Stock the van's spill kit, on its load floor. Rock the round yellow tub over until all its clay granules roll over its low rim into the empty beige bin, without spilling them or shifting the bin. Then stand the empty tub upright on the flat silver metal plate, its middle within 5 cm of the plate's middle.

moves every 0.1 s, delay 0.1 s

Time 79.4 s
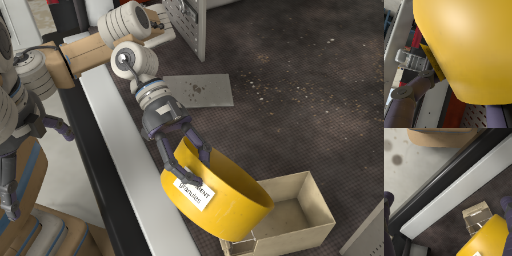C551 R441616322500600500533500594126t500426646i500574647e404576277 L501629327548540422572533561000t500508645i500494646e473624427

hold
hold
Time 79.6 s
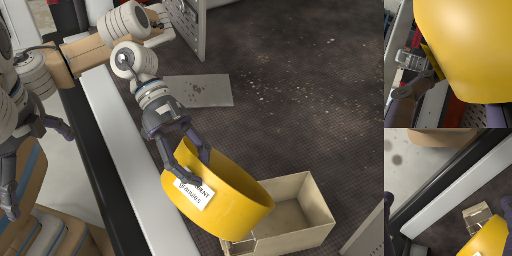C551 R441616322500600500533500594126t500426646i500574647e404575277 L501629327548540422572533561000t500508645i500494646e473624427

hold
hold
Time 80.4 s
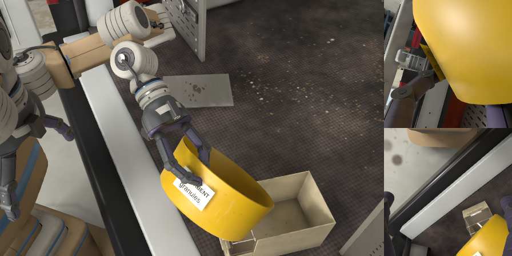C551 R441616322500600500533500594126t500426646i500574647e404575277 L501629327548540422572533561000t500508645i500494646e473624427

hold
hold
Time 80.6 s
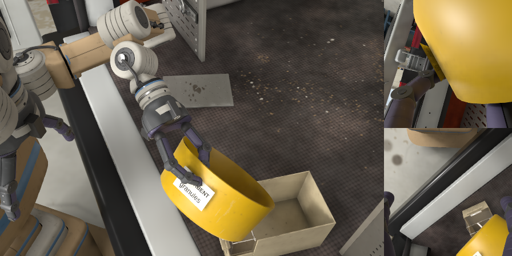C551 R441616322500600500533500594126t500426646i500574647e404575277 L501629327548540422572533561000t500508645i500494646e473624427

hold
hold
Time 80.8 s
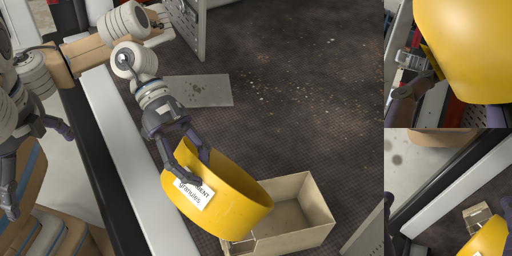C551 R441616322500600500533500594126t500426646i500574647e404575277 L501629327548540422572533561000t500508645i500494646e473624427

hold
hold
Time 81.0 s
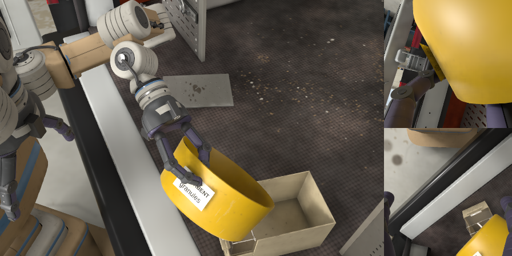C551 R441616322500600500533500594126t500426646i500574647e404575277 L501629327548540422572533561000t500508645i500494646e473624427

hold
hold
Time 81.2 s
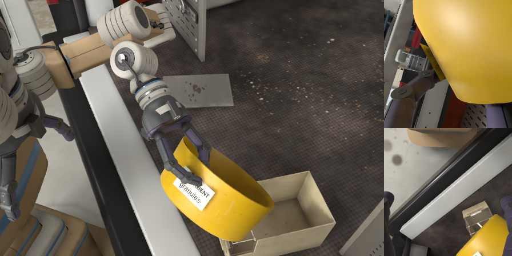C551 R441616322500600500533500594126t500426646i500574647e404575277 L501629327548540422572533561000t500508645i500494646e473624427

hold
hold
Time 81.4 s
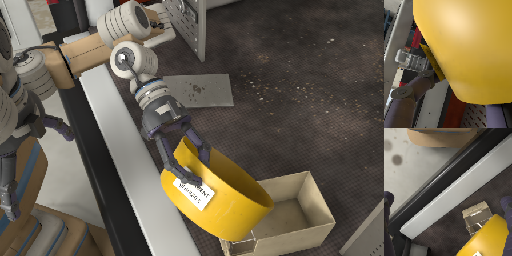C551 R441616322500600500533500594126t500426646i500574647e404575277 L501629327548540422572533561000t500508645i500494646e473624427

hold
hold
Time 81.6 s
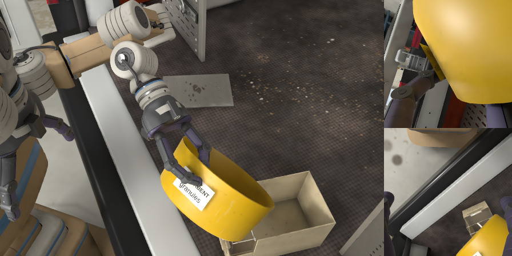C551 R441616322500600500533500594126t500426646i500574647e404575277 L501629327548540422572533561000t500508645i500494646e473624427

hold
L506497499499500501500
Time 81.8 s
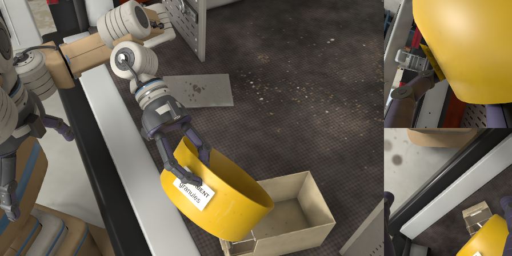C551 R441616322500600500533500594126t500426646i500574647e404575277 L501629327548540422572533561000t500508645i500494646e473624427

L515496498497500504500
L528495498494500507500
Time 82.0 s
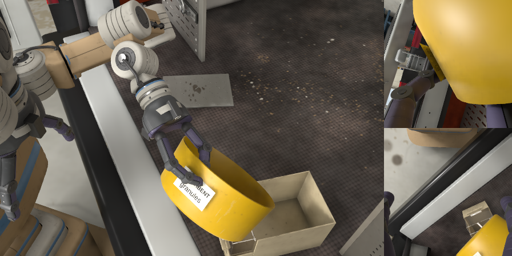C551 R440616322500600500533500594126t500426646i500574647e404575277 L502629327548540422572534561000t500508645i500494646e473625427

L537495498491500510500
L539496498489500513500
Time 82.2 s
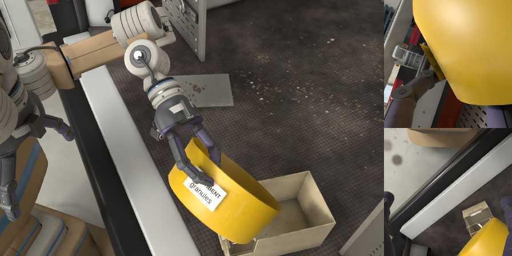C551 R441616322500600500533500594126t500426646i500574647e404575277 L507628326546539420570540559000t500508645i500494646e474627427

L535497499488499514500
L530498501487499514500
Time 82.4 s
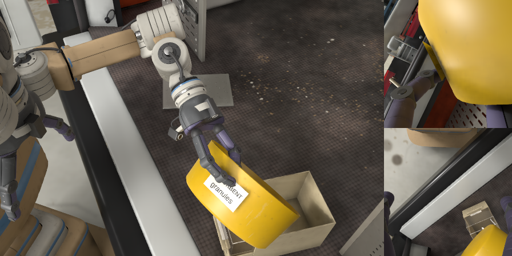C551 R441616322500600500533500594126t500426646i500574647e404575277 L516628326542537417565552556000t500508645i500495646e474631426

L524499504487499513500i500538471
L518499506487500514500
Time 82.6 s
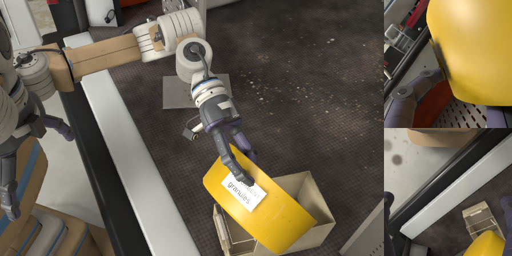C551 R441616322500600500533500594126t500426646i500574647e404575277 L523628326538533414559563551000t500508645i500495645e475633425

L513499508487500514500
L510500509487499514500
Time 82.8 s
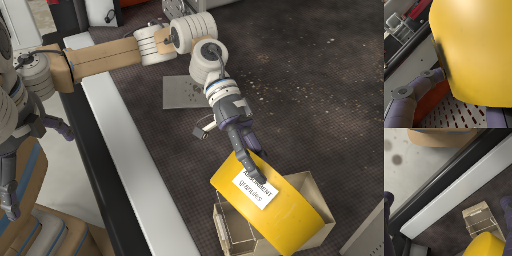C551 R441616322500600500533500594126t500426646i500574647e404575277 L527628327535529411551574544000t500508645i500495645e474636425

L509499509488499514500
L507498507489500513500
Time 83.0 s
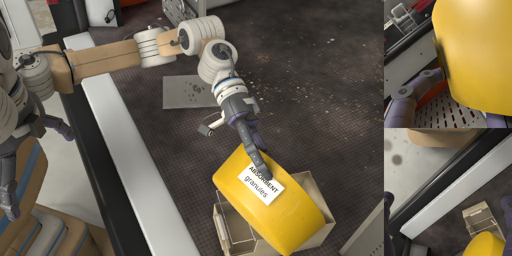C551 R441616322500600500533500594126t500426646i500574647e404575277 L530628329533524408543583537000t500508645i500495645e474639426

L505498505490500512500
L504498504491500510500
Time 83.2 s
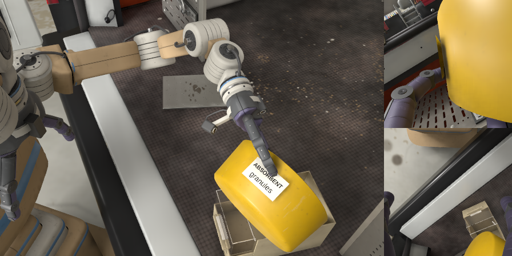C551 R441616322500600500533500594126t500426646i500574647e404575277 L532628331530519407534589530000t500508645i500495645e473641427

L504499504492500509500
L503499503493500507500
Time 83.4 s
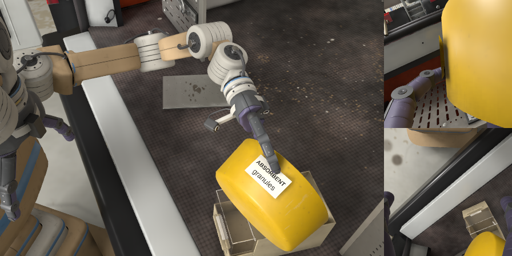C551 R441616322500600500533500594126t500426646i500574647e404575277 L533628332529515406527594523000t500508645i500495645e473643427

L503498503493500507500
L503498504494500507500
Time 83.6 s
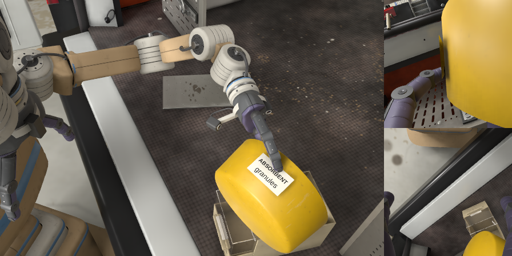C551 R441616322500600500533500594126t500426646i500574647e404575277 L534629332528512405521596518000t500508645i500495645e473645427

L503498504494500507500
L503499504494500507500
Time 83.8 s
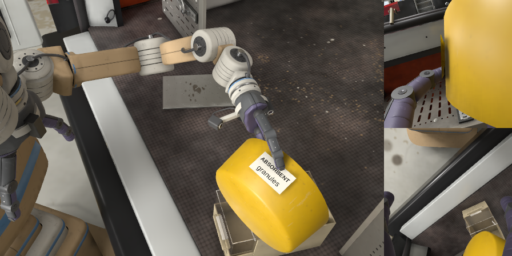C551 R441616322500600500533500594126t500426646i500574647e404575277 L535629333528509404516598514000t500508644i500495645e473646427

L504498504494500507500
L504498505494500507500
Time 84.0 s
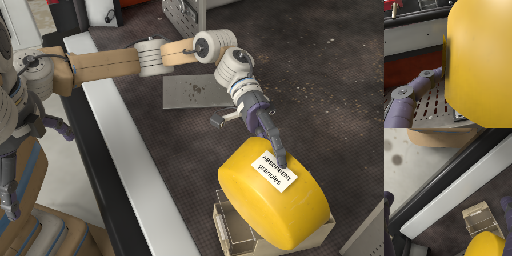C551 R441616322500600500533500594126t500426646i500574647e404575277 L536629334527506404511599510000t500508644i500495645e473647426

L504498504494500507500
L504498504493500507500
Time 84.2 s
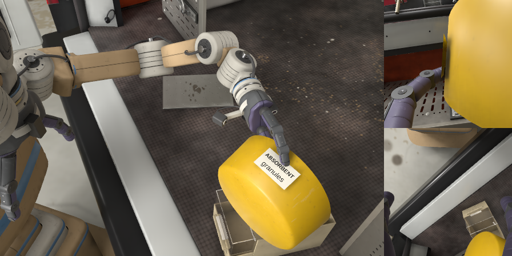C551 R441616322500600500533500594126t500426646i500574647e404575277 L537629335527504404506600505000t500508644i500495645e472648426

L504498505493500507500
L504498506494500507500
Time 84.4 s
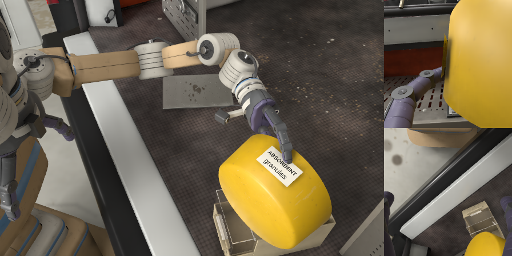C551 R441616322500600500533500594126t500426646i500574647e404575277 L539629336527500404501600501000t500507644i500495645e472649426

L504497506494500507500
L504498505494500507500
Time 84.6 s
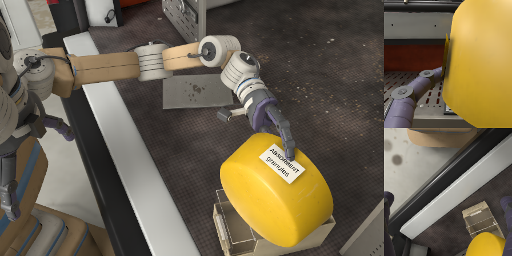C551 R441616322500600500533500594126t500426646i500574647e404575277 L540629338527497404496600496000t500507644i500495645e472650426

L504498505493500507500e499503500
L503497506493500508500e499503501
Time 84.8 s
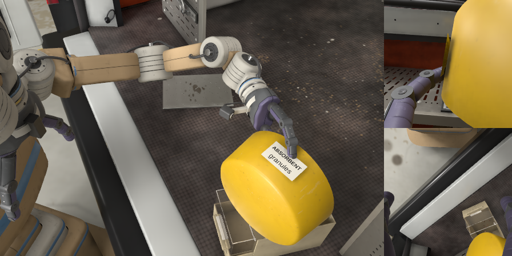C551 R441616322500600500533500594126t500426646i500574647e404575277 L541629339527495404491599492000t500507644i500495645e472651425

L503498507494499508500
L503498507494500507500
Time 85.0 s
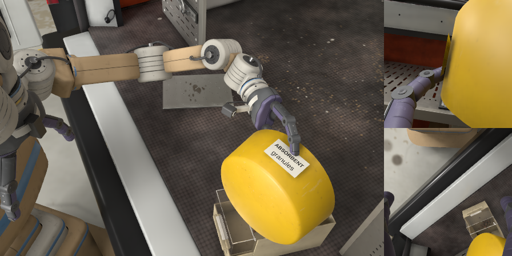C551 R441616322500600500533500594126t500426646i500574647e404575277 L542629340527491404485598487000t500507644i500495646e472652426

L503498506494500507500
L503498506494500507500
